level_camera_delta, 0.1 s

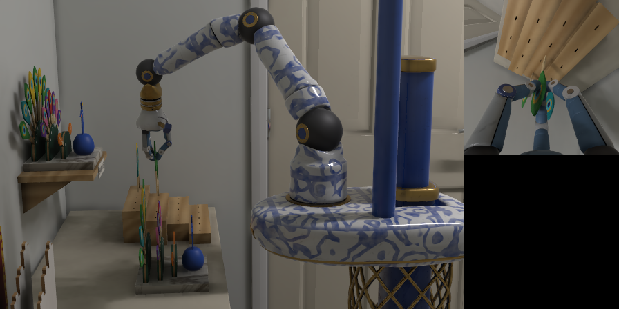R -231 401 1940, -1 98 21, -100 1 -8, 0, tips 0 -10 145, 4 3 145, -5 3 145. Base. Camera 1394, 0 20 98, 100 1 0

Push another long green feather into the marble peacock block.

R504487452491500499543t500530478i466479462m535480462 B500500500
